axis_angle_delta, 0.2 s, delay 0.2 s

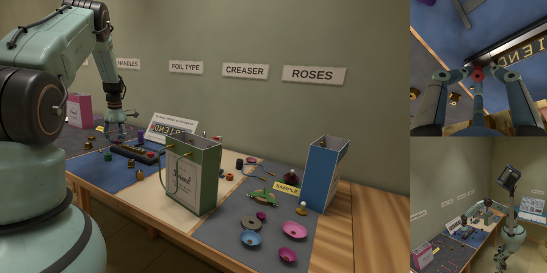R 448 397 53, 0 0 -100, -85 -52 0, 19, tips 0 -19 146, 14 8 145, -15 8 145. Base. Camera -151 -429 396, 82 49 -31, 53 -85 5

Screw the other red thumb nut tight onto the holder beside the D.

position: 0.1 0.0 -0.4; rotation: 0.32 -0.95 -0.06 0.1; gripper: 0.4; thumb: 0.0 2.0 -1.1; index: -2.0 -1.7 -1.4; middle: 2.1 -1.4 -1.4
base: 0.0 0.0 0.0
